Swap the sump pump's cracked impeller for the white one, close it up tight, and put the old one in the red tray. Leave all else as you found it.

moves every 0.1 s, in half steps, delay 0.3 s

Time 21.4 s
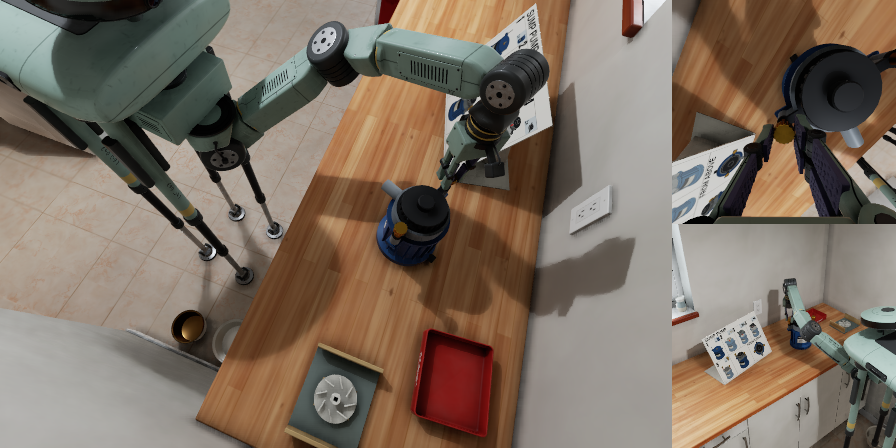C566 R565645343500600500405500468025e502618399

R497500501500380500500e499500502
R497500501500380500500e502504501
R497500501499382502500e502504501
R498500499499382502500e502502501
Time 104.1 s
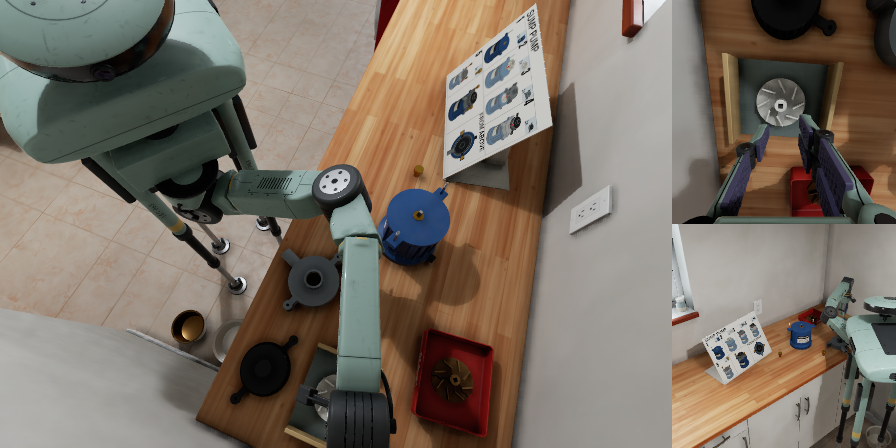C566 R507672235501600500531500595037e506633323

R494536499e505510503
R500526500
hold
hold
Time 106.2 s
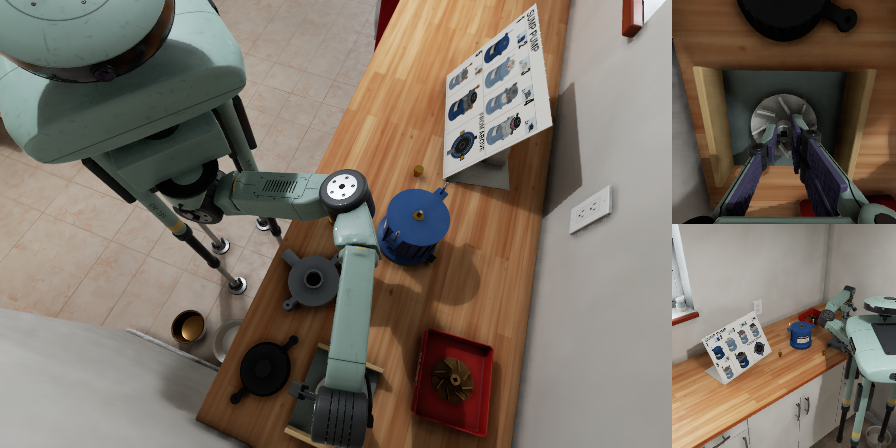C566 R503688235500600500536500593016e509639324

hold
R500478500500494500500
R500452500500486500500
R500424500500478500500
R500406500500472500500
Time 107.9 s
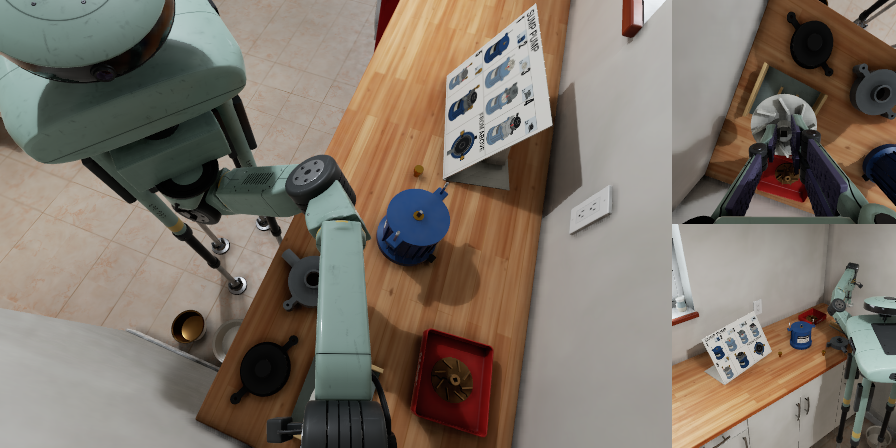C566 R503644235500600500491500600016e496618317

R480500486500492500500e494500487
hold
hold
hold
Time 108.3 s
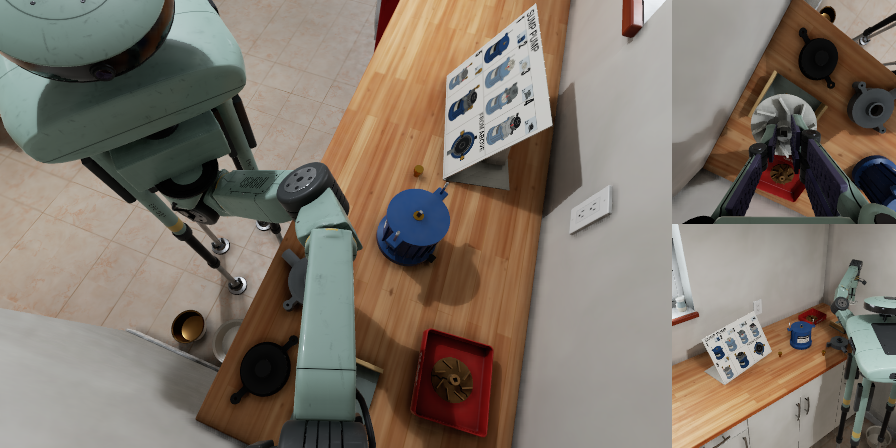C566 R498639231500600500480500598016e493617312

B500500501
B497500507
B493501519
B489501533
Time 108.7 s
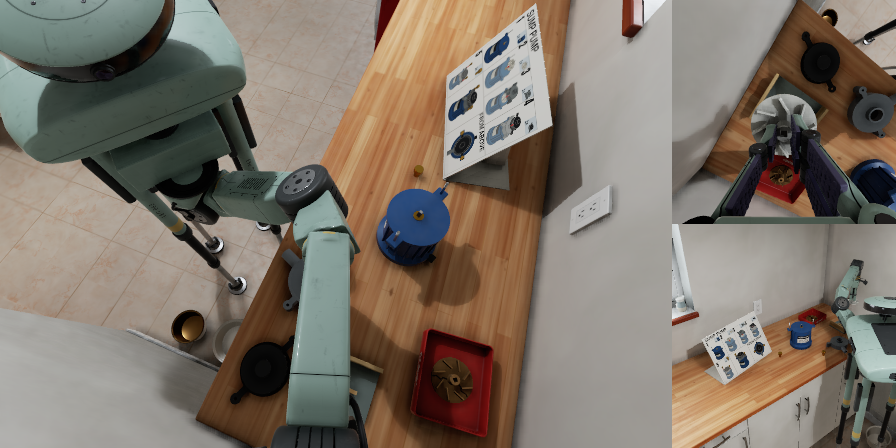C566 R497639230499600500479500598016e493617312

B485501546
B481501557
B478502565
B476502572
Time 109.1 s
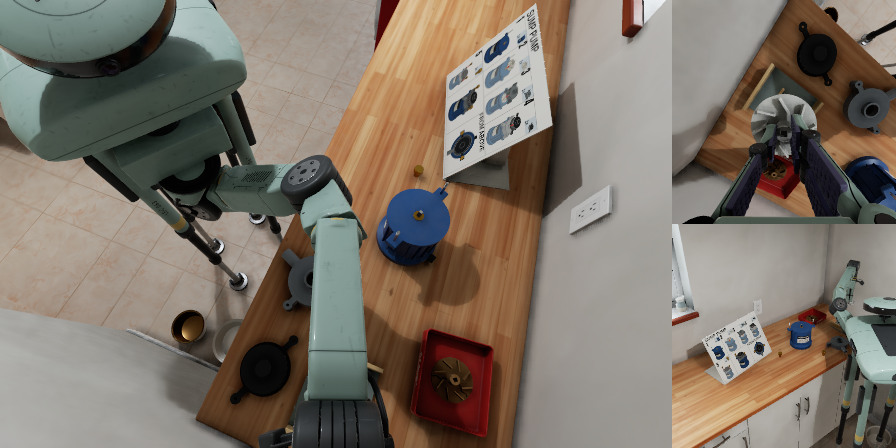C566 R503639238500600500474500596016e496617319

B475501574
B475501573
B476501571
B478501567
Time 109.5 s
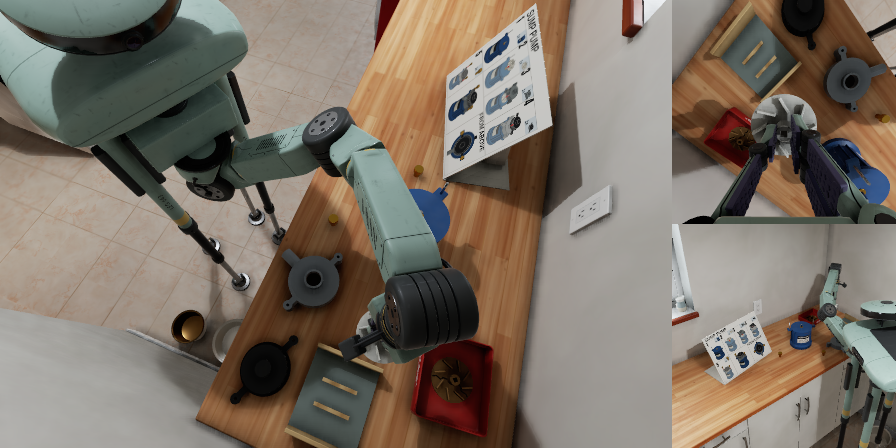C566 R526639268499600500456500590016e503617346

B481501559
B484502548
B488501535
B493501521
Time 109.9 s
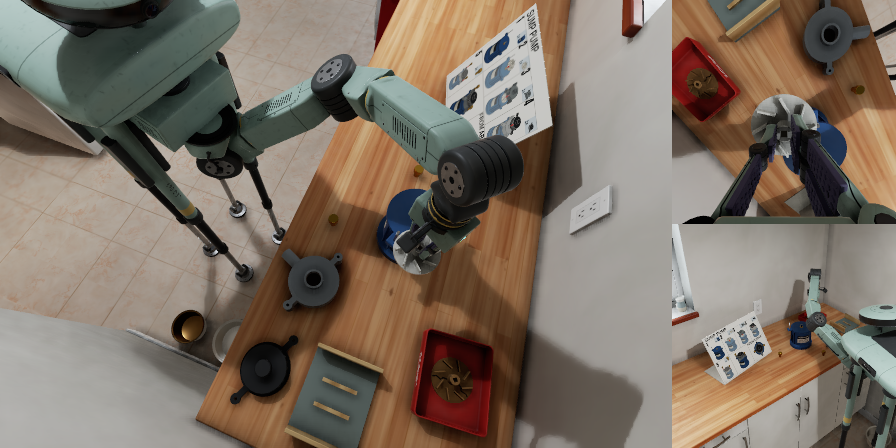C566 R544639306499600499439500579016e505617378

hold
hold
hold
hold
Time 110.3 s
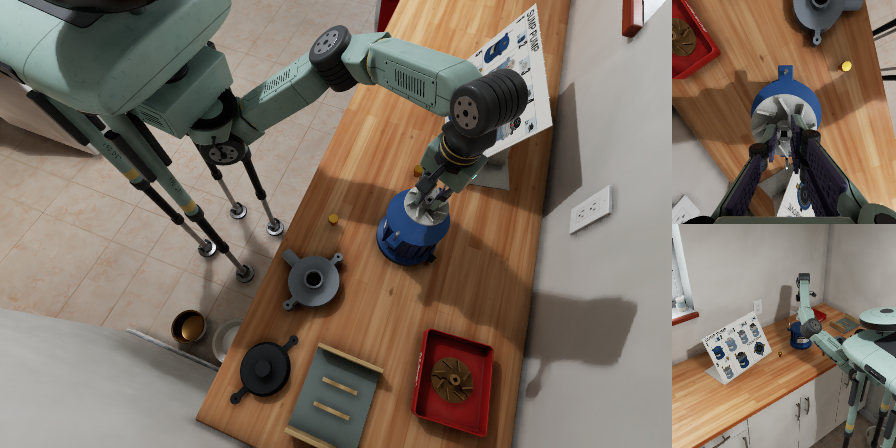C566 R550639327499600499431500572016e504617395

hold
hold
hold
R501506505
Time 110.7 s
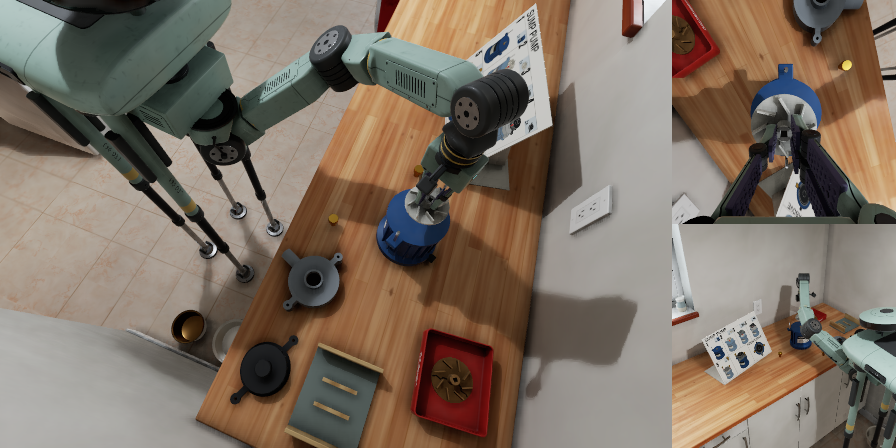C566 R550639327500600500431500572016e504617394

R502516513500498500500
R501530510
R501540503
R500540500
R500536500
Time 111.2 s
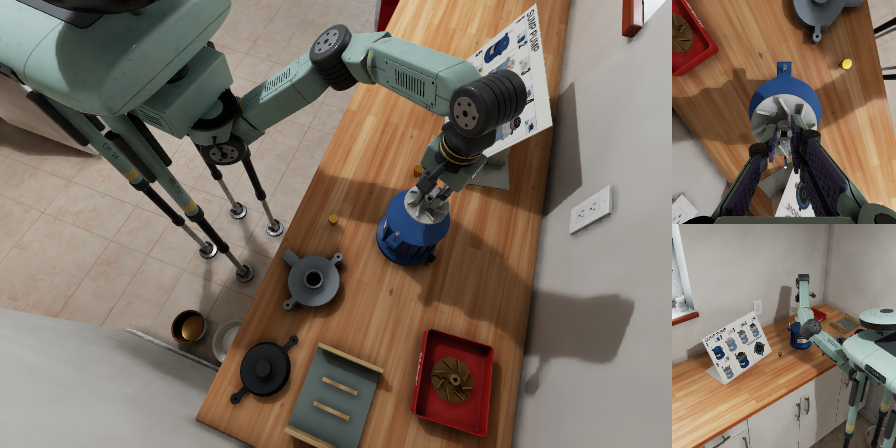C566 R550641328500600500430500572016e504618396

R500520500
R500508500
hold
hold
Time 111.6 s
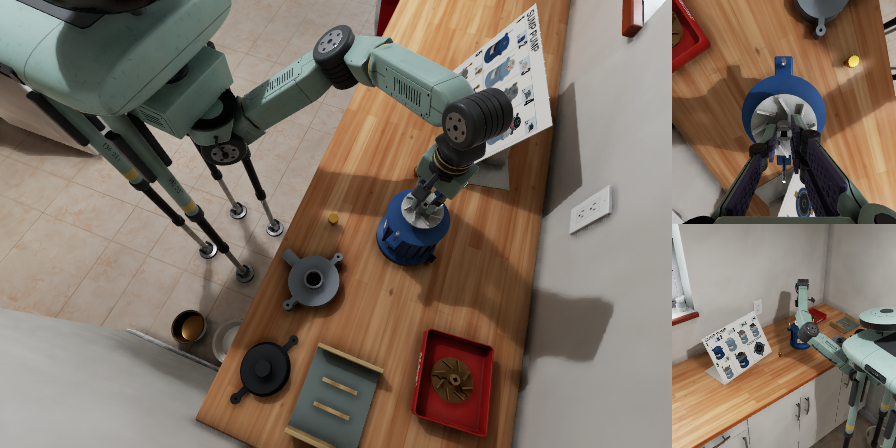C566 R550649329500600500430500571016e506621400

hold
hold
hold
R501500498
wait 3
R500502500
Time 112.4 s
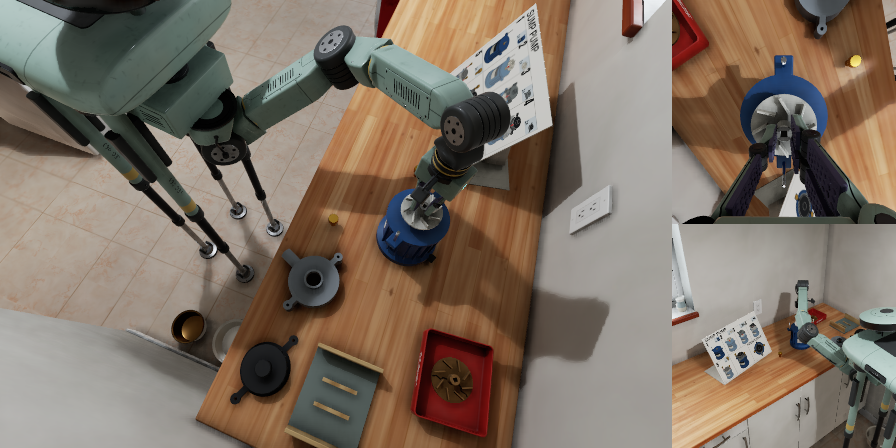C566 R550650329500600500430500571016e506621400

R500506500
R500508500
R500510500
R500510500
R500510500
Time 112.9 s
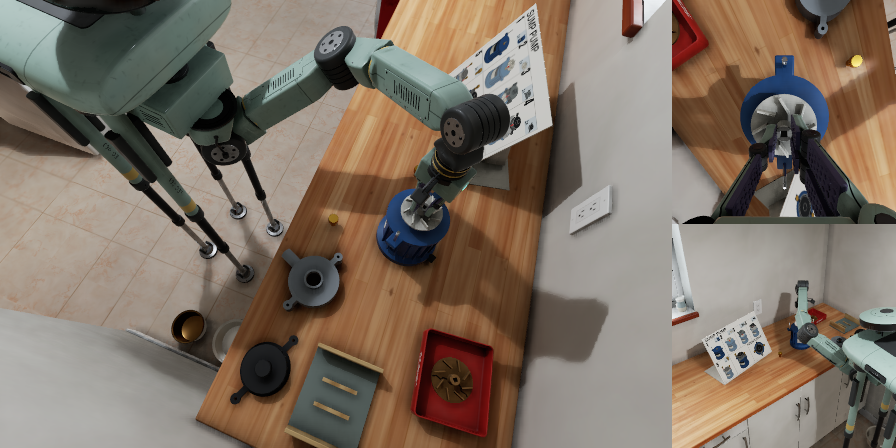C566 R550651328500600500430500571016e506622400

R500512500
R500510500
R500510500
R501508498
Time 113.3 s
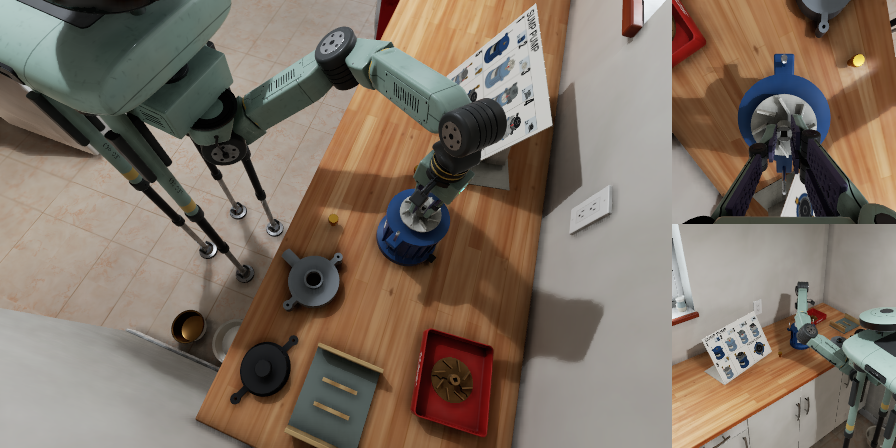C566 R550653329499600500430500571016e506622401

R501510498
R500510500
R500508500
R500504500
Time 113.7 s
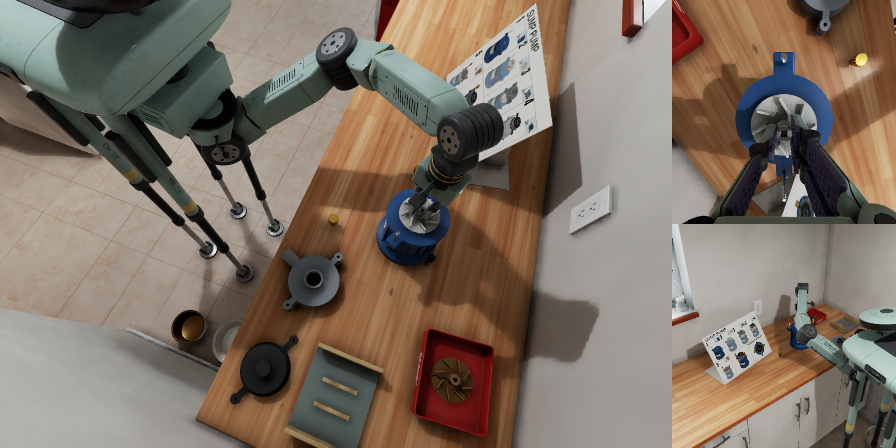C566 R550655329499600500430500571016e507623402

hold
hold
R500500500
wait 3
R500500500500500500518
hold
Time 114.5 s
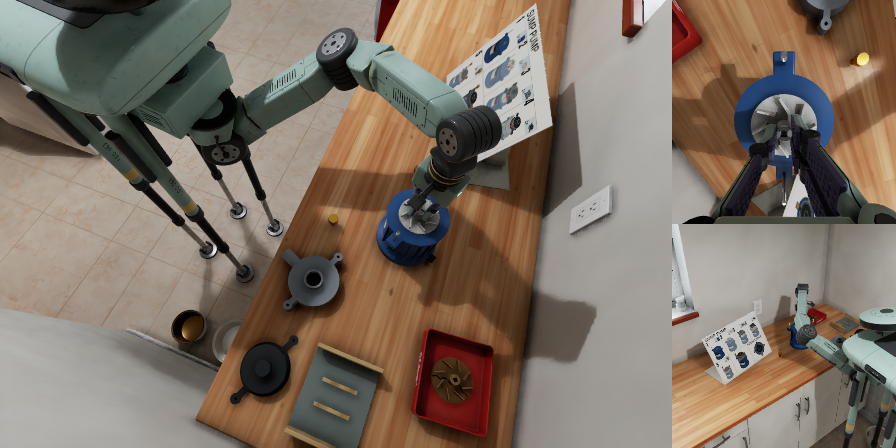C566 R550656329500600500430500571016e507624402

hold
hold
hold
hold
R500492500
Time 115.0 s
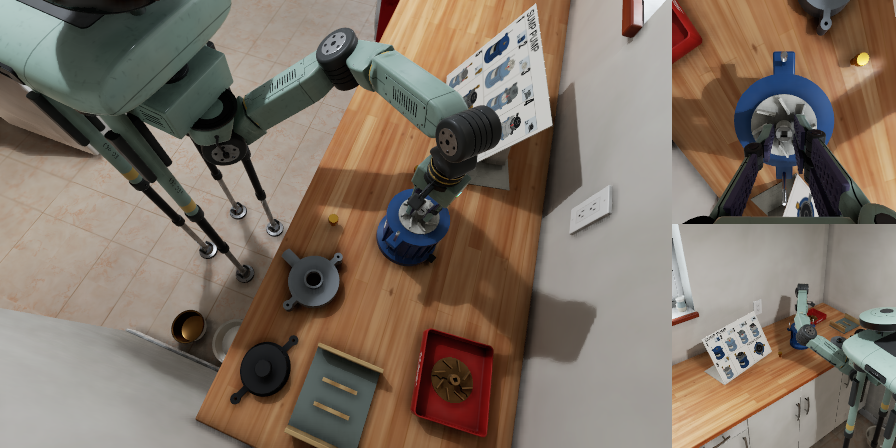C566 R550656328500600500430500571028e507624402

R501474498
R501458498
R500450500
R497452498501500498527
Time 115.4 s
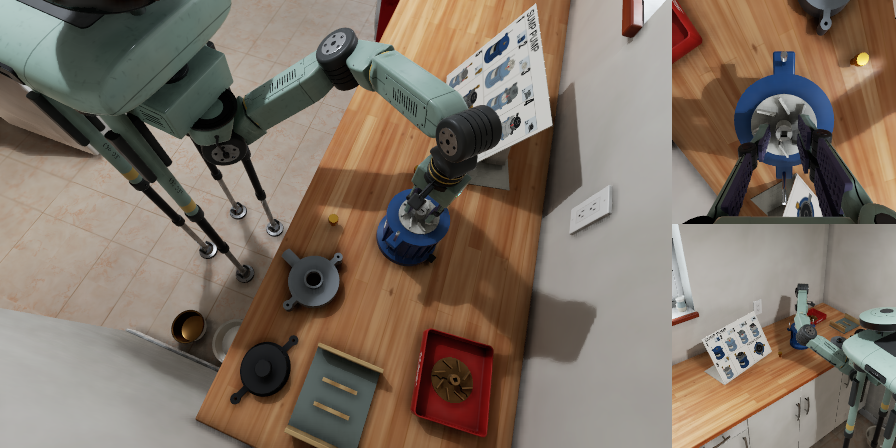C566 R550656329500600500430500571034e507624402

R490466494
R479480488
R463492481
R444498473
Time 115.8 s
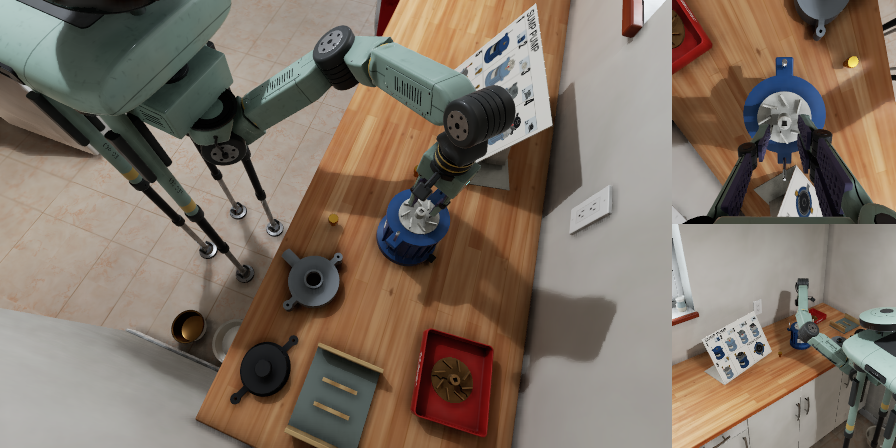C566 R550646328500600500430500571036e505620398

R425500462
R411500454
R408500452e500496488
R405504453e511510481
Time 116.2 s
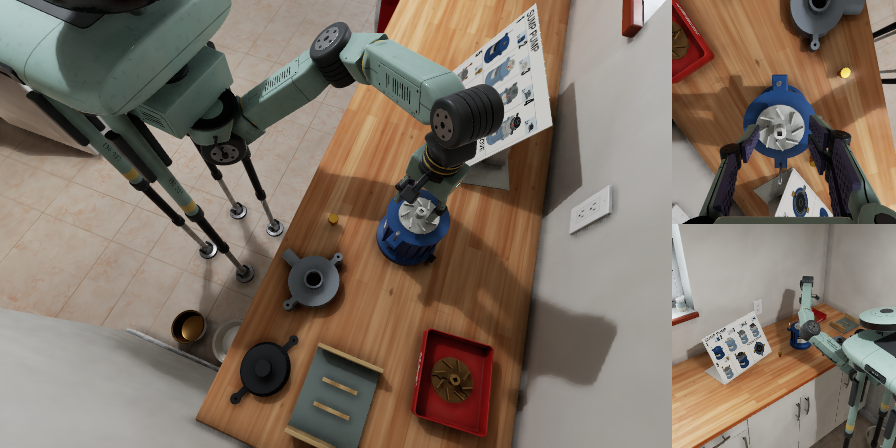C566 R543644324500600500430500571061e504618398

R408516452e519524474
R415532456e516522477
R425552462e514518483
R430566465e525536480
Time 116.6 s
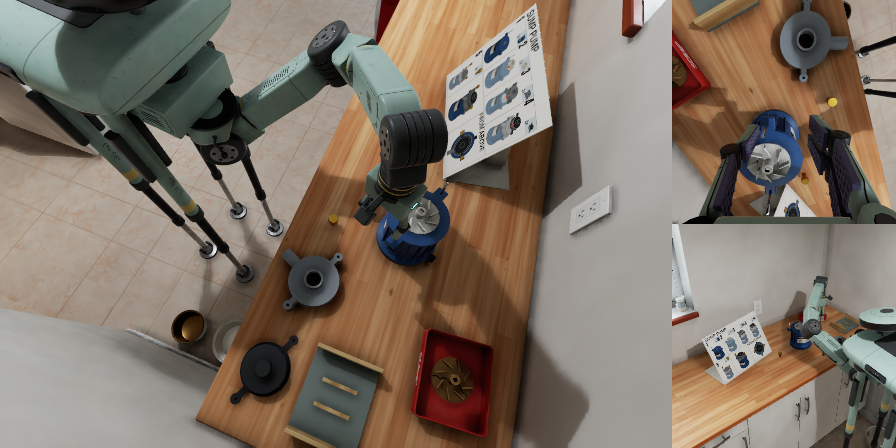C566 R524644315501600500430501571061e503617396

R435574468e530546476
R438578467
R442574469
R448566475
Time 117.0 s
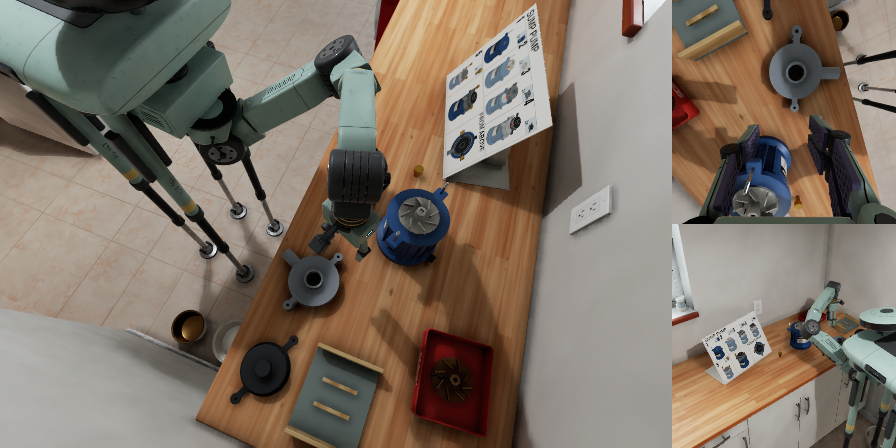C566 R507653306501600500430500571061e507622392

R458556481
R473548487
R484544491499500502500
R493536496
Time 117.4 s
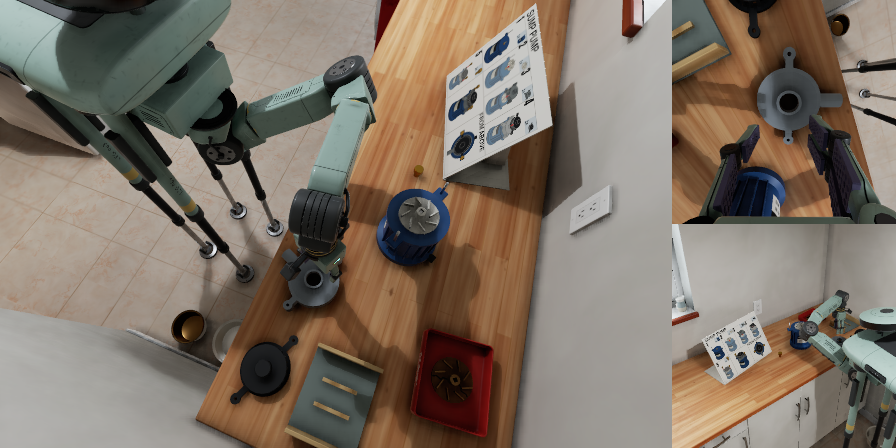C566 R494669300501600500430500571061e511628386

R498520499
hold
hold
R500516500
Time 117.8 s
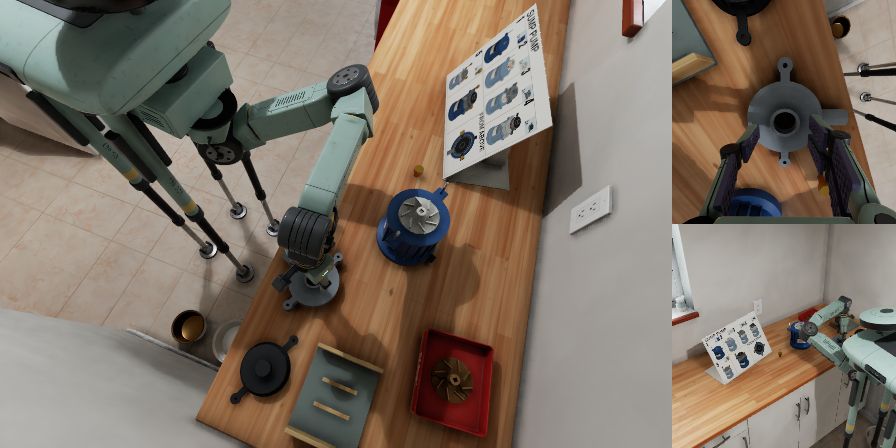C566 R490678298500600500430500571061e512631384

R500534500
R501540503
R501536503
R500522500
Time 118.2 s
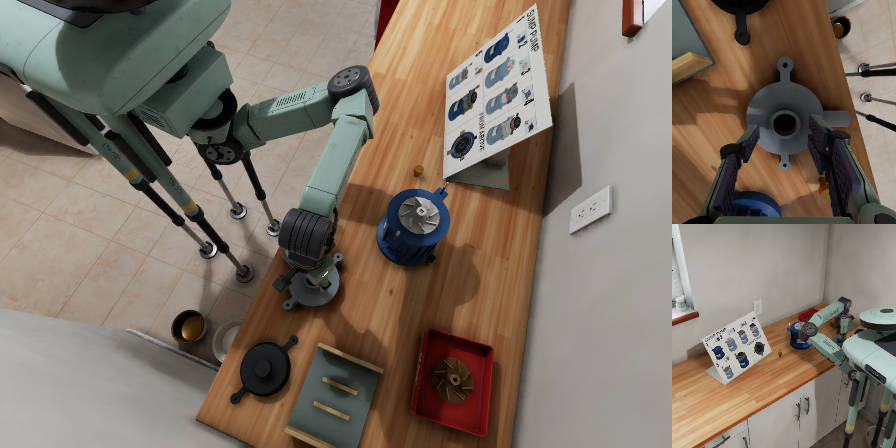C566 R490680298500600500430500571061e513632385

hold
hold
R499498502500500500474
hold
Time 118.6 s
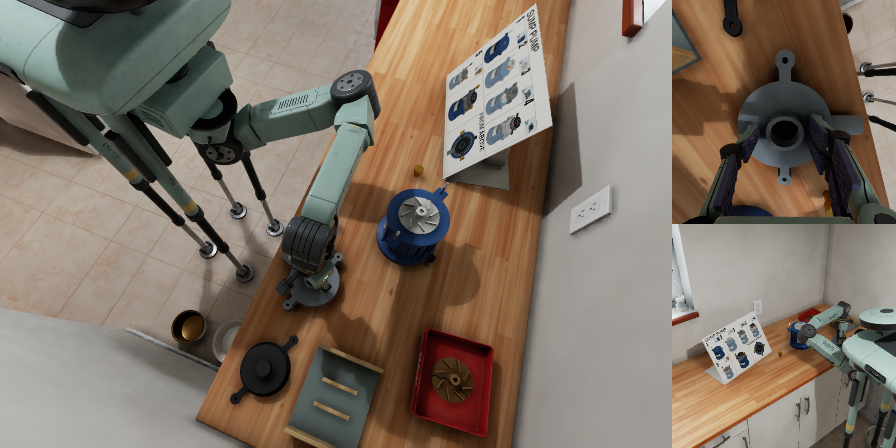C566 R491687298500600500430500571061e514635385

hold
hold
hold
hold
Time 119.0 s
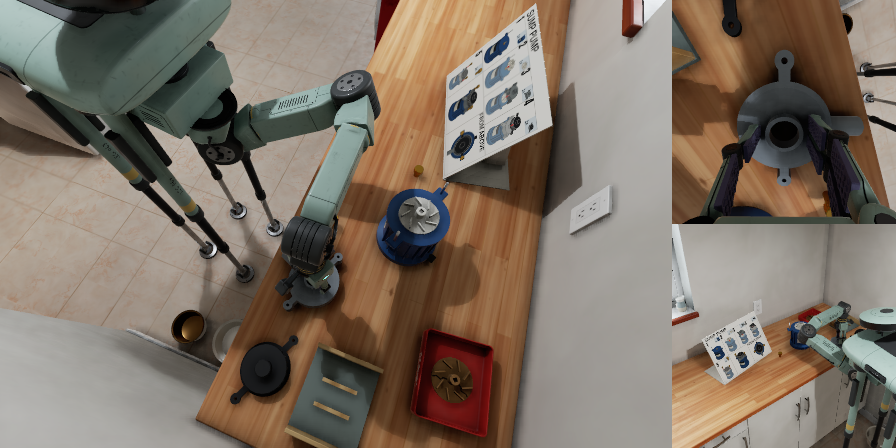C566 R490687298500600500430500571056e514635385

hold
hold
hold
hold
